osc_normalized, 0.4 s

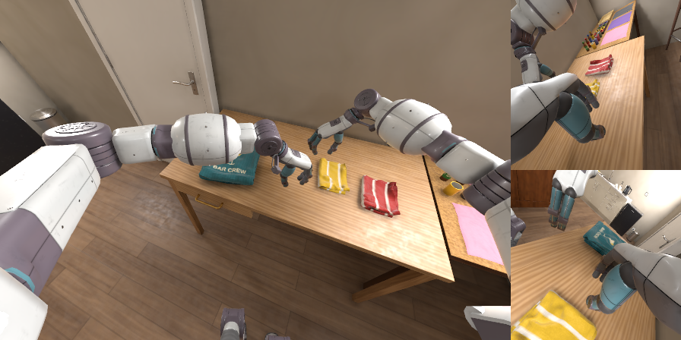R 730 -305 971, 0 0 -100, 6 100 0, 44, tips 22 25 153, 30 90 154, 6 90 154. L 550 -149 975, 0 0 -100, -26 97 -1, 44, tips 21 -26 153, 30 -90 155, 6 -90 154. Base. Head 0 49. Camera 102 0 1546, 66 0 -75, 0 -100 0

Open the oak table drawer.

[0.000, 0.000, 0.000, 0.000, 0.000, 0.000, 0.26, 0.000, 0.000, 0.000, 0.000, 0.000, 0.000, 0.000, 0.000, 0.000, 0.000, 0.000, 0.000, 0.000, 0.000, 0.000, 0.26, 0.000, 0.000, 0.000, 0.000, 0.000, 0.000, 0.000, 0.000, 0.000, -0.087, -0.033, 0.054, 0.000, 0.000]
